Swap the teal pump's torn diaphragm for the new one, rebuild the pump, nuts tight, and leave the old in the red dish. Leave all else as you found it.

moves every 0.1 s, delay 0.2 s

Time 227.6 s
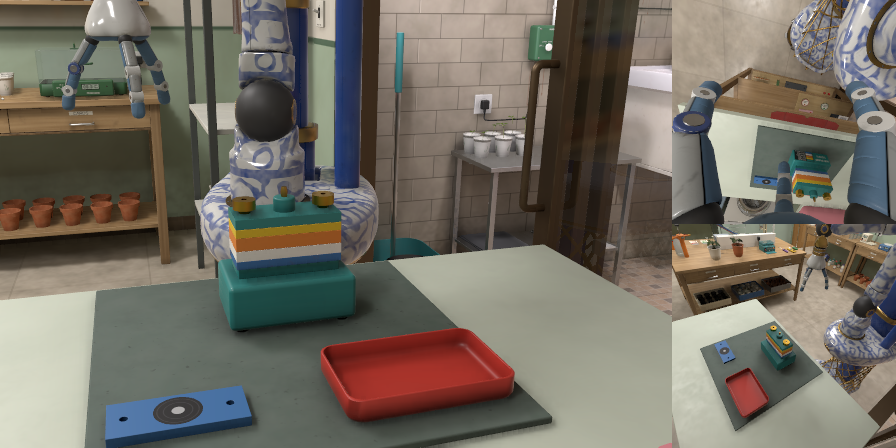C518 R422532504500600500600500500142t500418647i571541647m429541647e465460573

hold
R500497500
R500490500e500491500
R500482500e500482500
R500477500e500478500
R500475500e500479500
R500477500e500480500
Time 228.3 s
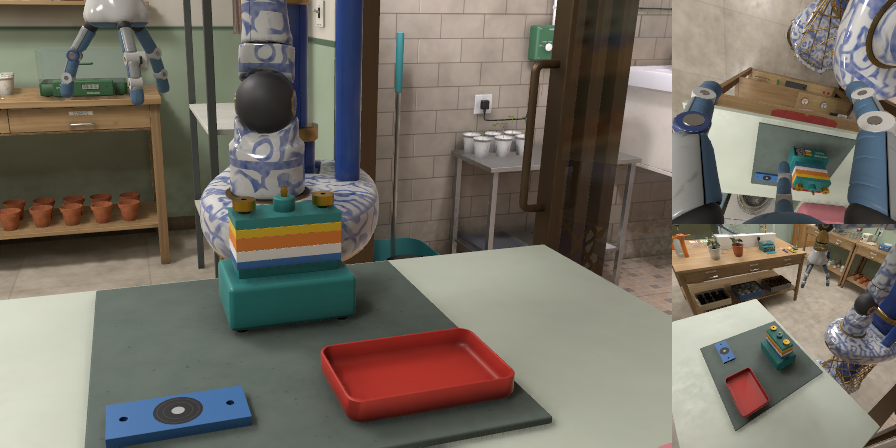C518 R422527504499600500600501500142t500418647i571541647m429541647e465456573

R500481500e500480500
R500488500e500480499
hold
hold
hold
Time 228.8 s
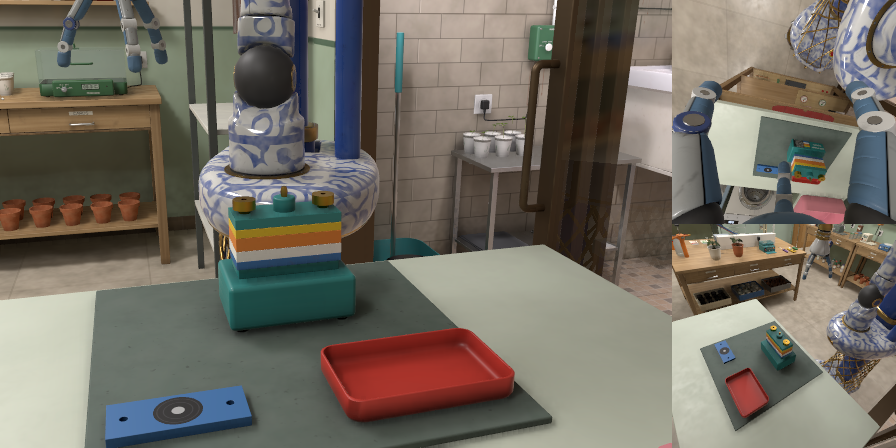C518 R422517505500600500600500500142t500418647i571541647m429541647e465445573

hold
hold
B502498503
B508492514
B517484530
B526476546
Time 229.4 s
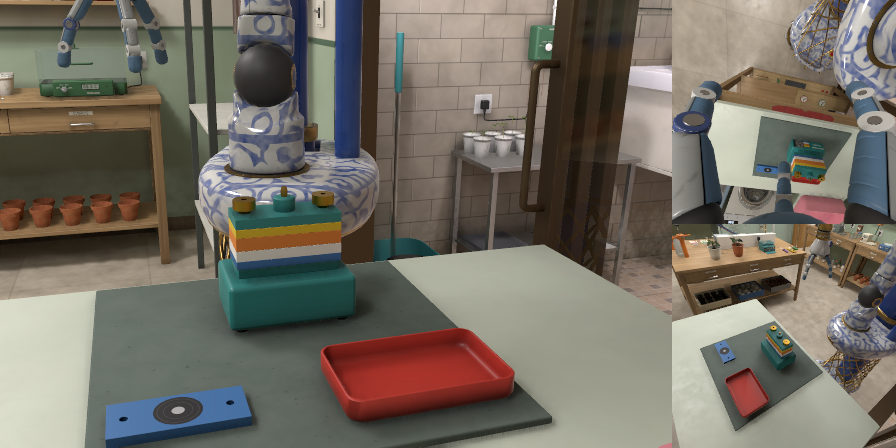C518 R422517504500600500600500500142t500418647i571541647m429541647e465444572

B533470557
B536467562
B535468561
B531472554
B523478541
